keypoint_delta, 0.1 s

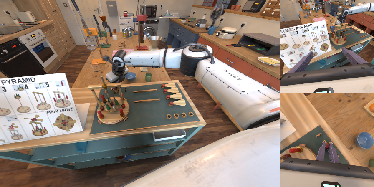R -175 438 481, -33 91 26, 61 0 79, 16. L -405 235 19, 25 56 79, 97 -12 -22, 128. Base. Head -21 47. Camera 496, 0 73 69, 100 0 0

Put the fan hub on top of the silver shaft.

R500491500510500513490500487 L500500500 B500500500
